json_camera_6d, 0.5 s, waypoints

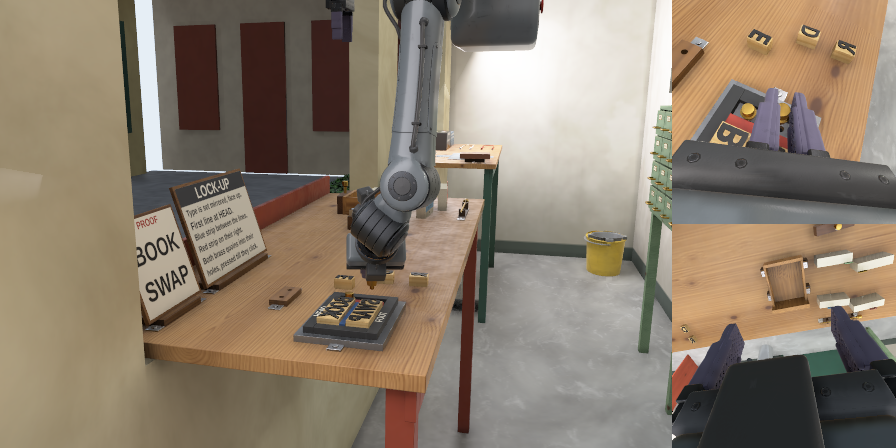R 19 -543 1799, 1 98 21, 29 -20 94, 94. L 65 81 1111, 0 37 93, 100 0 0, 14. Base. Camera 395, -1 -98 -21
{"right": {"position": [0.019, -0.543, 1.799], "rotation": [-0.958, -0.054, 0.283, 0.288, -0.201, 0.936], "gripper": 0.094}, "left": {"position": [0.065, 0.081, 1.111], "rotation": [0.002, -0.931, 0.365, 1.000, 0.002, 0.001], "gripper": 0.014}, "base": [0.000, 0.000, 0.000]}

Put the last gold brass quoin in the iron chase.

{"right": {"position": [0.019, -0.542, 1.799], "rotation": [-0.958, -0.054, 0.282, 0.288, -0.202, 0.936], "gripper": 0.094}, "left": {"position": [0.071, 0.081, 1.109], "rotation": [0.004, -0.936, 0.352, 1.000, 0.001, -0.008], "gripper": 0.000}, "base": [0.000, 0.000, 0.000]}
